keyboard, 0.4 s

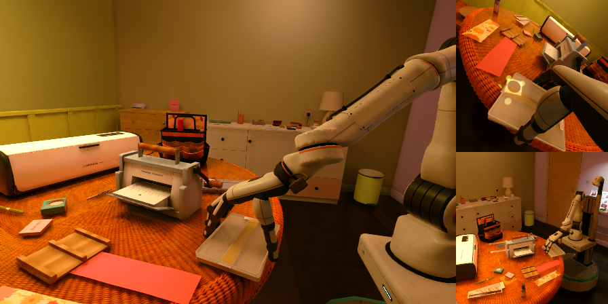R 47 345 493, -7 100 -4, -90 -4 43, 136, tips 21 -19 174, 30 152 175, 6 152 177, -18 152 171, -40 145 147. Base. Camera 363, 1 24 97, 100 -5 0

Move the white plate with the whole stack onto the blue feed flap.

> d11 s7 e4 x2 index -1 0 0 ring 1 0 0
